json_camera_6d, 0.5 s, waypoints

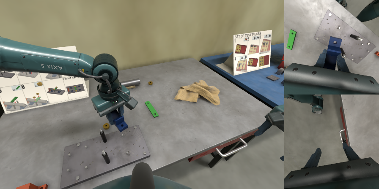R 401 153 381, 0 75 66, -27 -63 72, 70. L -96 88 456, -1 74 67, -77 42 -48, 32. Base. Head 0 41. Camera 1335, 0 -75 -66
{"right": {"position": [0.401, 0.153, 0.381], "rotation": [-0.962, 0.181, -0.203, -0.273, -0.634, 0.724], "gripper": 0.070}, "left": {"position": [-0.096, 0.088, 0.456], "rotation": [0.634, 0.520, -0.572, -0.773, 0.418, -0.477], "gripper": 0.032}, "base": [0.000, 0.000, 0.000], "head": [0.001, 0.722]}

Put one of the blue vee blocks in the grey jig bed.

{"right": {"position": [0.400, 0.153, 0.380], "rotation": [-0.962, 0.181, -0.204, -0.272, -0.633, 0.725], "gripper": 0.070}, "left": {"position": [-0.074, 0.148, 0.458], "rotation": [0.416, 0.609, -0.675, -0.909, 0.271, -0.316], "gripper": 0.001}, "base": [-0.001, 0.000, 0.000], "head": [0.000, 0.722]}
